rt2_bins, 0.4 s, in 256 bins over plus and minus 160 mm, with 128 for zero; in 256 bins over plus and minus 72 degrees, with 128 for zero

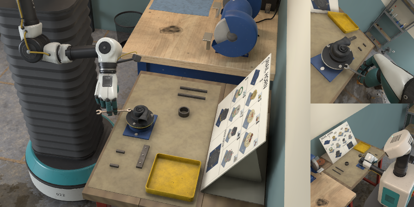R 384 -433 53, 0 -1 -100, 16 -99 1, 3, tips 15 36 124, 23 53 126, 6 55 126, -10 43 56, -22 42 51. Base. Camera 726 -1465 1010, -14 75 -65, 98 18 0

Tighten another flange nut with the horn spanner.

0 145 109 129 128 128 174 255 128 128 128 128 128 128 128 128 128 128 128 128 128 128 128 128 128 128
